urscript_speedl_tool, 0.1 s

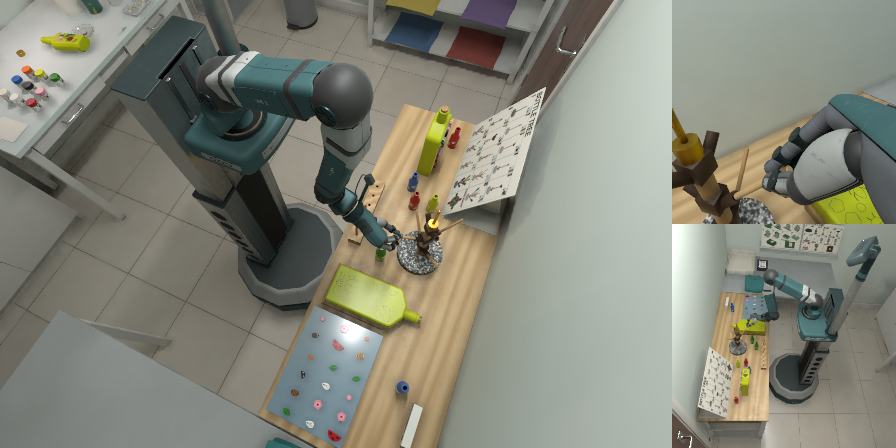R 117 922 366, 69 71 15, 23 -1 -97, 0, tips 15 38 125, 21 50 125, 4 53 126. Base. Camera 1163, -5 91 40, 100 6 0

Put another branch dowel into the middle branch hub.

speedl(in_tool([-0.010, 0.004, 0.016, 0.00, 0.00, 0.00]), a=5)
rq_move(255)
set_thumb([0.000, 0.000, 0.000])
set_index([0.000, 0.000, 0.000])
set_middle([0.000, 0.000, 0.000])
set_base([0.000, 0.000, 0.00])
